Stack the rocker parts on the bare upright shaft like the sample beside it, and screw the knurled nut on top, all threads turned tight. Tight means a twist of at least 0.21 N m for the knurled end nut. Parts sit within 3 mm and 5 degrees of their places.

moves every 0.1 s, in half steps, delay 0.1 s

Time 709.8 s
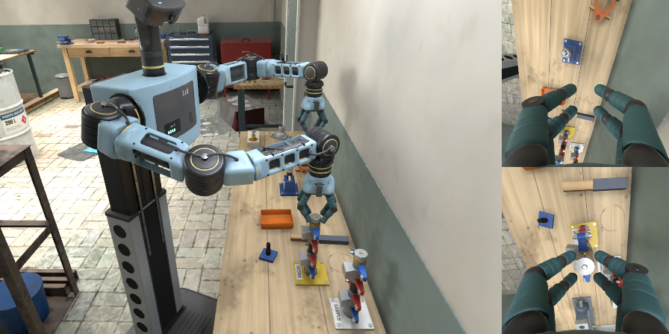C528 R544645450500600500600500507024t519480631i519520631m481520631r481480631e472593422 L557625563500600500599500515024t518520631i519480631m481480631r481521631e496576610

R496500499500354500500
R496498499500354500500
R496498499500354500500
R496498499500354500500e506484500
R497500497499354502500
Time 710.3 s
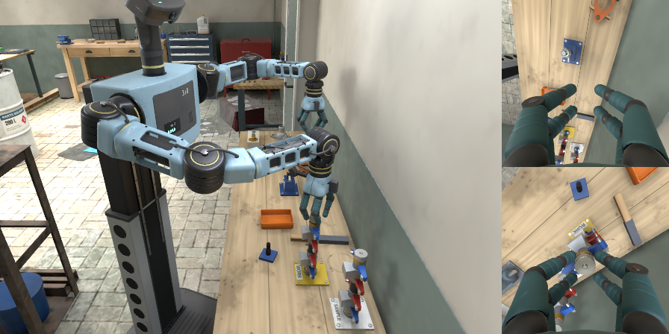C528 R544645450500600500543500591024t519480631i519520631m481520631r481480631e472591422 L557625563500600500599500515024t518520631i519480631m481480631r481521631e496575610

R496500499497354500500
R497498500500354500500
R497498500500354500500
R496498499500354500500
R496498499500354500500
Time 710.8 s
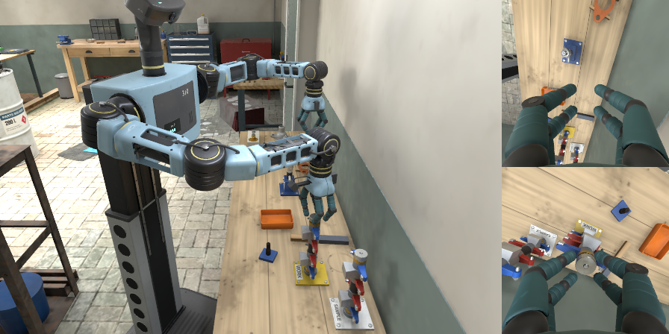C528 R544645450500600500442500581024t519480631i519520631m481520631r481480631e472589421 L557625563500600500599500515024t518520631i519480631m481480631r481521631e496576610

R497498497500352500500e502488501
R497498497500352500500
R496500499500366500500t500505500i500495500m500495500r500505500
R496500499500390500500
R496498499501422498500i500495500m500495500r500505500
